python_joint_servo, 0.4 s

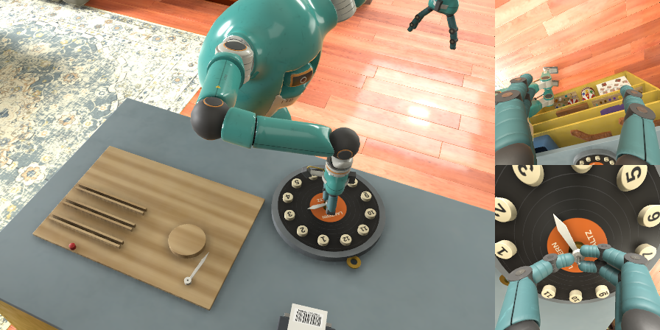R joints 120 82 -90 102 -75 81 96, 519 -286 43, -1 3 -100, -61 79 3, 6, tips 0 -13 130, 12 11 131, -12 8 130. L joints 138 112 -84 119 -65 105 39, 370 382 186, 0 0 -100, 100 -2 0, 126, tips 0 75 145, 12 -74 147, -12 -74 146. Torso joints 373. Base. Camera 870 -916 986, -48 45 -75, 69 73 0
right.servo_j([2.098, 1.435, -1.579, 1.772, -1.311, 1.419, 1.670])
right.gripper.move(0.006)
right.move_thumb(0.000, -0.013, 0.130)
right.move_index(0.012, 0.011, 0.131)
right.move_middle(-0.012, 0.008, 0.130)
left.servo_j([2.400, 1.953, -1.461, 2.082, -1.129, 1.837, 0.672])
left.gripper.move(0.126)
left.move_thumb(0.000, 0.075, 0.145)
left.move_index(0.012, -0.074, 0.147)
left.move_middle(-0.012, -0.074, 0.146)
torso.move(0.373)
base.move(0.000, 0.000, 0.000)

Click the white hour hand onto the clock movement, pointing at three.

right.servo_j([2.076, 1.435, -1.603, 1.778, -1.326, 1.379, 1.665])
right.gripper.move(0.000)
right.move_thumb(0.000, -0.004, 0.125)
right.move_index(0.012, 0.001, 0.125)
right.move_middle(-0.012, 0.002, 0.126)
left.servo_j([2.398, 1.948, -1.463, 2.081, -1.131, 1.835, 0.674])
left.move_index(0.012, -0.073, 0.146)
